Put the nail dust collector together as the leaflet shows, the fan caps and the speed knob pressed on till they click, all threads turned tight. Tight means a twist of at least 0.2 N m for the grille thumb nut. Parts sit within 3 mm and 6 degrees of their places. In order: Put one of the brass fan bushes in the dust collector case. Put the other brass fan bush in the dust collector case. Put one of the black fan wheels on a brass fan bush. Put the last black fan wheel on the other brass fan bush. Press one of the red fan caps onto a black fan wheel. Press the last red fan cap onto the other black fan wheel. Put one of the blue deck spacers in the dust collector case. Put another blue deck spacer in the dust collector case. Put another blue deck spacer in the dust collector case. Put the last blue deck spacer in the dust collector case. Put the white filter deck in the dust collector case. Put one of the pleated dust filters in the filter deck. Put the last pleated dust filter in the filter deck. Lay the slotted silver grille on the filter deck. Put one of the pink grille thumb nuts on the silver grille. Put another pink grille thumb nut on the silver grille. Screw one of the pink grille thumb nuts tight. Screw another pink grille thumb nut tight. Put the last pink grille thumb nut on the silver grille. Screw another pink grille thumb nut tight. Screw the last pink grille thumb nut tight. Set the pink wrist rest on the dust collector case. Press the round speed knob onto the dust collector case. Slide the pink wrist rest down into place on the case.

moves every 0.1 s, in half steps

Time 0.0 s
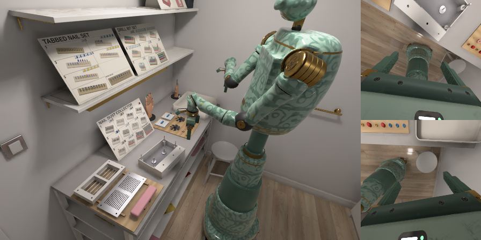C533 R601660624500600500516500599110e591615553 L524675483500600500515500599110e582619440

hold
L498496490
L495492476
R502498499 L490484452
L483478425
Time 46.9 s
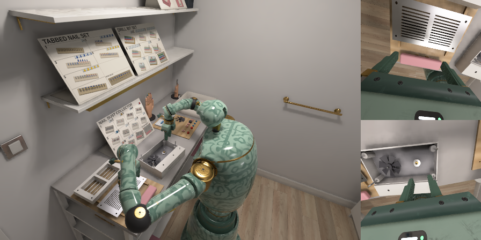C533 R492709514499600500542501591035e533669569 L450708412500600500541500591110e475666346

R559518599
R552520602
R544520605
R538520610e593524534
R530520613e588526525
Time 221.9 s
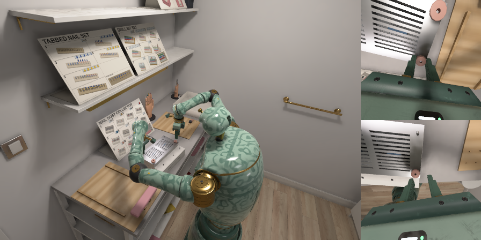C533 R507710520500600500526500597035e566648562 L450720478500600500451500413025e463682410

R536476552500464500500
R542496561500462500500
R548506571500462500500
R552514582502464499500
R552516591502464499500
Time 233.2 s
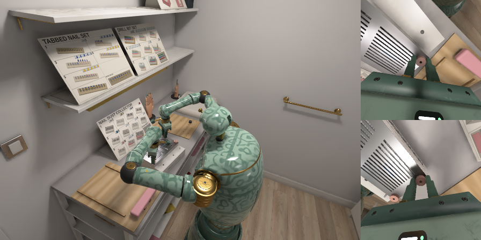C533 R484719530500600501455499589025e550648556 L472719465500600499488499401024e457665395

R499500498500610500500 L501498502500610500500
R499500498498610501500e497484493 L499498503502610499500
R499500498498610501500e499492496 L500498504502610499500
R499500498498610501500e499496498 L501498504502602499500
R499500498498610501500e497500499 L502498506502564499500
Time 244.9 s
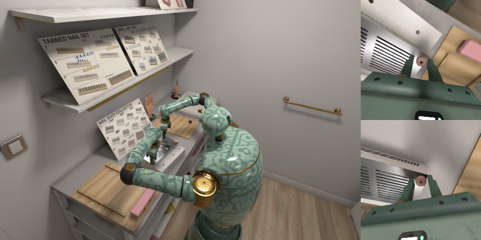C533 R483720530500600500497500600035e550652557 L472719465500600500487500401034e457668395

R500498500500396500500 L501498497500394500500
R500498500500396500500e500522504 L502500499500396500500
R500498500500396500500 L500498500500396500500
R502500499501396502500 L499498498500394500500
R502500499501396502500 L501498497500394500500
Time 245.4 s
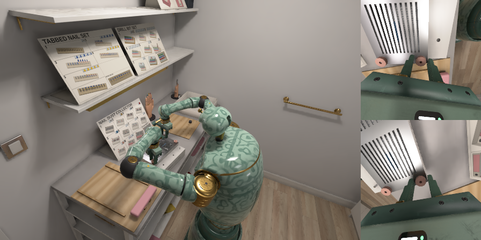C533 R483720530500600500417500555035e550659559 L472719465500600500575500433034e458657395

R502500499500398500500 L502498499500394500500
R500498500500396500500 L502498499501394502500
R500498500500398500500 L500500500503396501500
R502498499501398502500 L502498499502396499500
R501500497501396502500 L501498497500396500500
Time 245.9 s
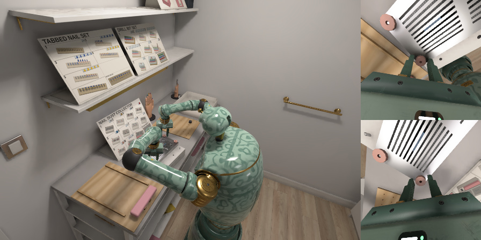C533 R483720530500600500406500465035e550666559 L472719465500600500597500524034e461647396

R502500499500396500500 L501498497500394500500
R500500500500396500500e497518499 L500500500502394499500
R499500498500398500500 L500498500503396501500
R501498497501402502500 L502498499501400502500
R502498499501424502500 L502498499500424500500
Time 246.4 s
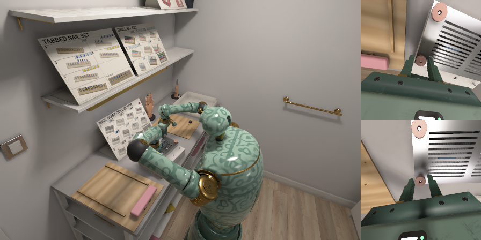C533 R483720530500600500472500404035e549672559 L472719465500600500538500592034e466636399

R503498501500458500486 L502498499500458500486
R500500500500522500500 L499498498500522500500
R499500498500576500500 L502500499499578498500
R500500500500602500500 L502500499499604498500
R500500500500608500500 L502500499500610500500
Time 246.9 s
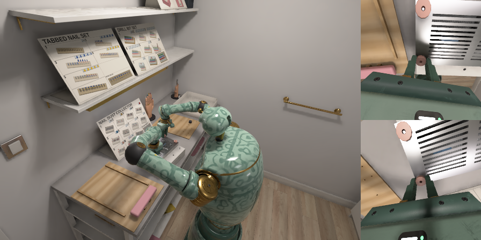C533 R484720530500600500433500426024e550670559 L472719465500600500575500566024e464640398

R500500500500608500500 L502500499500610500500
R500500500500608500500 L502500499499608498500
R500500500500610500500 L503500501499610498500
R500500500500608500500 L503500501499610498500
R500500500500608500500 L503500501499610498500
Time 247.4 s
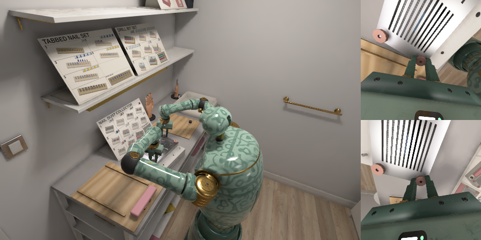C533 R484720530500600500401500515024e550663559 L472719465500600500596500472024e460651396

R499500498500608500500 L503500501500610500500
R499500498500608500500 L503500501500608500500
R499500498500608500500e498470494 L503498501499608498500
R499500498500608500500 L503498501499610498500
R499500498498606501500 L503498501500608500500
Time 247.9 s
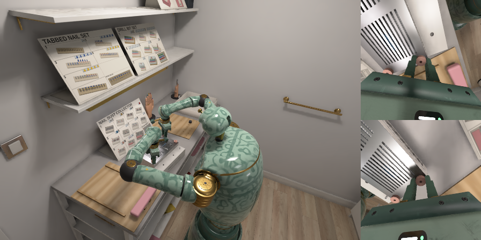C533 R484720530500600501449499586024e550656558 L472719465500600500537500407024e457662395

R499500498498608501500 L503498501500610500500
R499500498500608500500 L503498501500610500500
R499500498500606500500e496468489 L503498501500608500500
R499500498500608500500 L503498501499610498500
R500500500498608501500 L504498500499610498500
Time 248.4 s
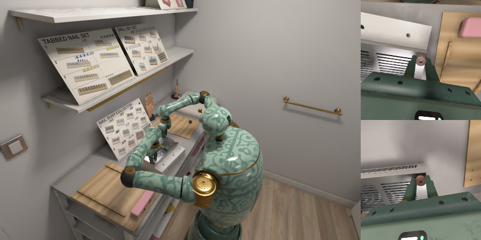C533 R484720530500600501552499585024e549649556 L472719465500600500434500425023e457672395

R500500500498602501500 L504498500500602500500
R500500500500564500500 L503498501500564500500
R500500500500524500500 L503498501500526500500
hold
hold
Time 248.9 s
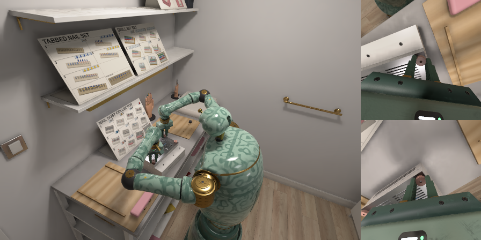C533 R484720530500600500581500559024e549645554 L472719465500600500410500456023e458677396

R499500498500458500511 L503498501500456500511
R499500498500414500500 L503498501500412500500
R500500500500396500500 L502498499500394500500
R502498499501396502500e501524508 L501500497502394499500
R502498499501396502500 L499498498503394501500e500470496
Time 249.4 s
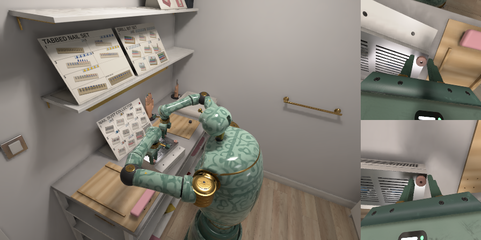C533 R483720530500600500516500599035e549650556 L472720465500600500468500405034e457669395

R502500499500396500500 L500498500500396500500
R501500502500398500500 L502500499500396500500
R500500500500398500500 L500498500500394500500
R501498497500398500500 L501498497502396499500
R502498499500396500500 L501498497502396499500
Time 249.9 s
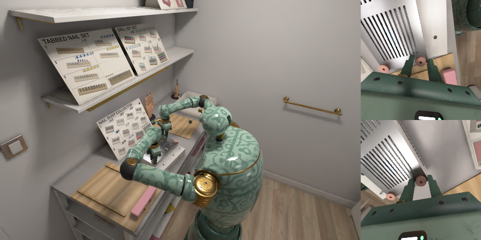C533 R483720530500600500429500570035e550658558 L472720465500600500560500420034e458660395

R500500500500396500500 L499498498500394500500
R500500500500398500500 L500498500500396500500
R502498499501398502500 L500498500501396502500
R502498499501396502500 L502498499501394502500
R502500499500396500500e498516501 L502498499500394500500
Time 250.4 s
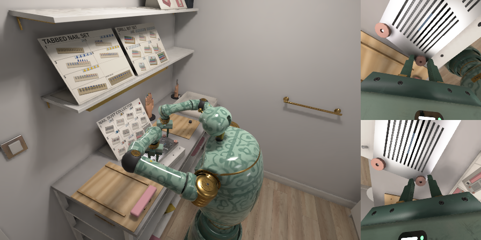C533 R483720530500600500400500492035e550665559 L472719465499600500600501495034e460649396

R500500500500396500500 L502500499502396499500
R500498500501398502500 L499500498502396499500
R502498499501398502500 L501498497500396500500
R502500499500396500500 L502498499500394500500
R502500499500402500500 L502498499501400502500
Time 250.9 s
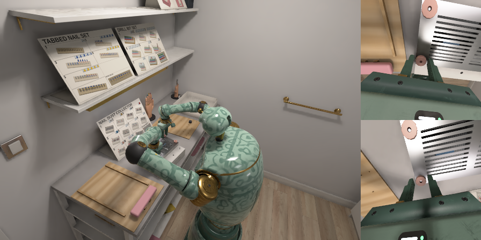C533 R484720530500600500456500410035e550671559 L472720465500600500553500585034e464639399

R499500498500424500500 L500498500501424502500
R502498499501458502486 L500498500502458499486
R502498499500522500500 L500498500502522499500
R500500500500576500500 L501498497500578500500
R500500500500604500500 L502498499498606501500
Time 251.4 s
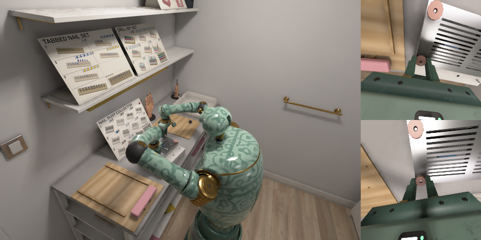C533 R484720530500600500450500414024e550671559 L472720465500600500560500580023e465638399

R500500500500610500500 L502498499498610501500
R500500500500610500500 L502498499499610498500e483538490
R500500500500608500500 L502498499499610498500
R500500500500606500500 L502498499499610498500
R499500498500608500500 L503498501499608498500
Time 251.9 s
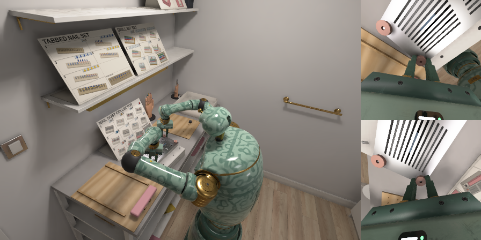C533 R484720530500600500400500495024e550665559 L472720465500600500600500491023e460649396

R499500498500608500500 L503498501500608500500
R499500498499608498500 L503498501500610500500
R499500498499608498500 L503498501500610500500
R499500498500608500500 L503498501500608500500
R499500498500608500500e500468494 L503498501499608498500
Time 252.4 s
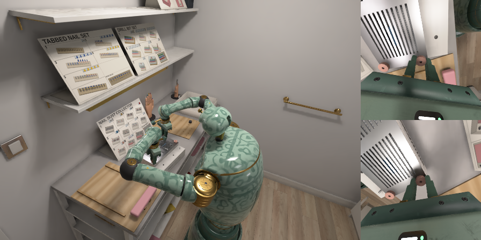C533 R484720530500600500441500581024e550658559 L472720465500600500546500411023e458660395

R499500498500608500500 L503498501499608498500
R499500498500608500500 L503498501500608500500
R499500498500608500500 L503498501500610500500
R499500498500606500500 L503498501500608500500
R499500498500608500500 L504498500500610500500
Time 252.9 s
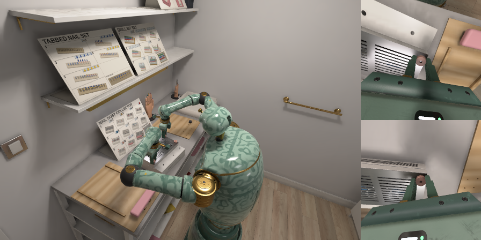C533 R484720530500600500534500594024e549651557 L472720465500600500450500413023e457670395

R499500498500608500500 L504498500499610498500
R500500500500602500500e497470488 L504498500499602498500
R500500500500566500500 L503498501500566500500
R500500500500524500500 L503498501500524500500
hold
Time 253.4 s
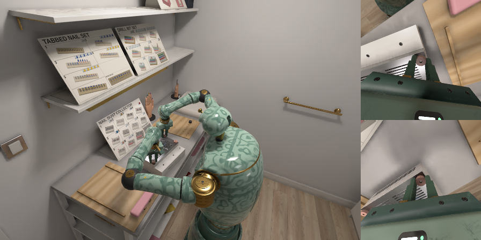C533 R484720530500600500580500559024e549645554 L472720465500600500410500456023e458677396

hold
R499500498500458500511 L503498501500456500511
R499500498500416500500 L503498501500412500500e497474497
R500500500501398502500 L502498499500396500500
R502498499501396502500 L501498497502396499500
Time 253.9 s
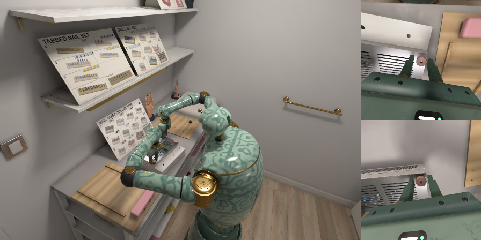C533 R483720530500600500534500594035e549650556 L472720465500600500450500413034e457672396

R502498499500396500500 L501498497501394502500
R502500499500398500500e500524506 L502500499500396500500
R500500500500398500500 L501500502502396499500
R500498500500396500500 L500498500502394499500
R502498499501396502500 L501498497500394500500
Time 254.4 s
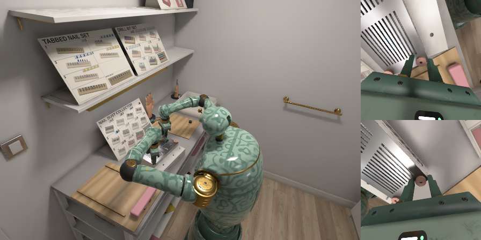C533 R483720530500600500443500582035e550656558 L472720465500600500544500410034e457662395

R502500499501396502500 L501498497500394500500
R502500499500396500500 L500498500500396500500
R500498500500398500500 L500498500500396500500
R500498500501398502500 L499498498500396500500
R502500499501396502500 L502498499501394502500
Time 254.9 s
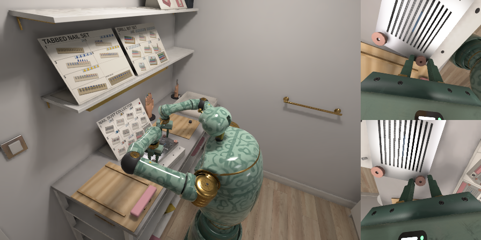C533 R483720530500600499401500511035e550664559 L472720465500600500597500476034e460651396

R502500499502398499500e498518501 L502498499503396501500
R500500500502398499500 L502498499502396499500
R499498498500396500500 L501500497502394499500
R502498499501396502500 L502500499500394500500
R502498499501398502500 L502498499500396500500
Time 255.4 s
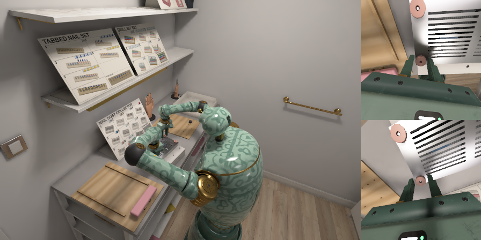C533 R484720530500600500441500419035e550670559 L472720465500600500567500574034e464641398

R502500499500402500500 L499498498500400500500
R500500500500426500500 L499498498501424502500
R500500500500460500486 L500498500501460502486
R502498499500520500500 L502498499500522500500
R502498499500576500500 L502498499499578498500
